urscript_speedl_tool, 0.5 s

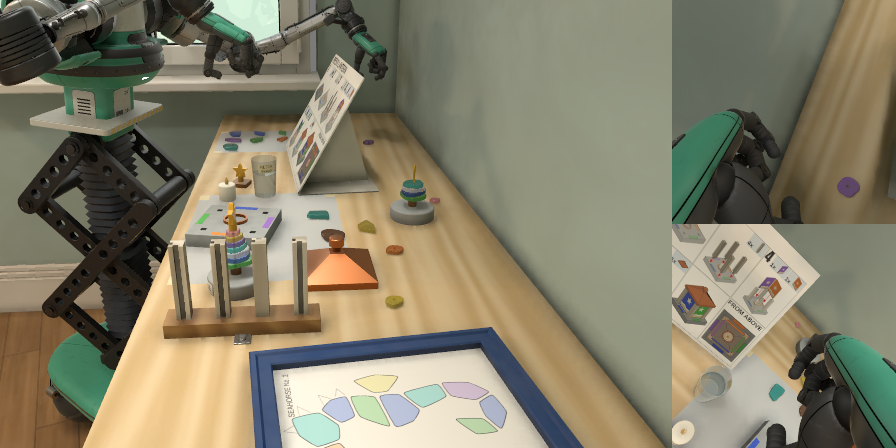R -207 196 1195, -1 100 0, 96 1 26, 30, tips 16 16 107, 16 78 108, 6 44 74, -10 40 66, -22 39 59. L 98 284 1727, -1 100 1, -79 -1 61, 25, tips 16 -19 106, 16 -75 108, 6 -44 74, -10 -40 66, -22 -39 60. Base. Camera 1268, 0 40 92, 100 0 0

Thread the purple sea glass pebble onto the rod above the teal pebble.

speedl(in_tool([0.000, 0.000, 0.000, 0.00, 0.00, 0.00]), a=5) # right
rq_move(176) # right
set_thumb([0.000, 0.000, 0.000]) # right
set_index([0.000, 0.000, 0.000]) # right
set_middle([0.000, 0.000, 0.000]) # right
set_ring([0.000, 0.000, 0.000]) # right
set_little([0.000, 0.000, 0.000]) # right
speedl(in_tool([0.001, -0.010, 0.200, 0.01, 0.01, 0.60]), a=5) # left
rq_move(187) # left
set_thumb([0.000, 0.000, 0.000]) # left
set_index([0.000, 0.000, 0.000]) # left
set_middle([0.000, 0.000, 0.000]) # left
set_ring([0.000, 0.000, 0.000]) # left
set_little([0.000, 0.000, 0.000]) # left
set_base([0.000, 0.000, 0.000])
